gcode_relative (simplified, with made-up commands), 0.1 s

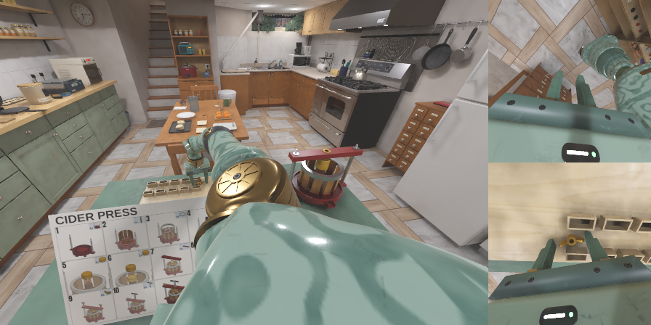R 320 -729 24, 2 1 -100, 86 50 2, 56. L 376 263 350, 0 0 -100, -66 -75 0, 26. Base. Head -86 35. Camera 53 -88 601, 6 -82 -57, -100 -7 0

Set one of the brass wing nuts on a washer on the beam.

T1 G91 G1 X0.0 Y0.0 Z0.0 A0.0 B0.0 C0.0 S16.3
